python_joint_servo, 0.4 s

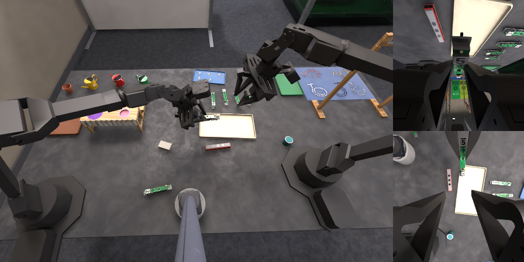R joints 49 -14 103 13 76 137, 250 -188 246, 1 33 -94, 100 1 1, 40. L joints 64 24 82 30 38 -50, 265 -87 146, 0 -68 -73, 99 -8 7, 15. Camera -93 -9 653, 51 -7 -86, -13 -99 0
right.servo_j([0.850, -0.245, 1.799, 0.223, 1.329, 2.386])
right.gripper.move(0.040)
left.servo_j([1.113, 0.423, 1.424, 0.515, 0.666, -0.868])
left.gripper.move(0.015)

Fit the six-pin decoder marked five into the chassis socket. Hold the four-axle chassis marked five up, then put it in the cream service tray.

right.servo_j([0.510, -0.383, 1.904, 0.297, 1.443, 2.057])
left.servo_j([1.109, 0.794, 0.925, 0.478, 0.814, -0.856])
left.gripper.move(0.011)
